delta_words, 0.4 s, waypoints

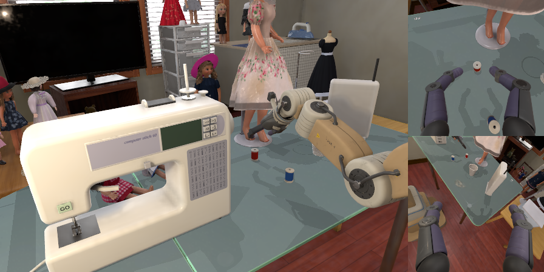R 918 129 780, -76 58 29, 17 -25 95, 126, tips 0 -74 146, 0 74 147. L 178 374 844, -22 68 70, 95 0 30, 51, tips 0 34 146, 0 -33 147. Camera 1299, -2 40 91, 100 4 0

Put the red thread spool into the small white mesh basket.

R down 33 tipaway 0 L left 1 down 32 tipaway 0 open 1t500501500i500499500
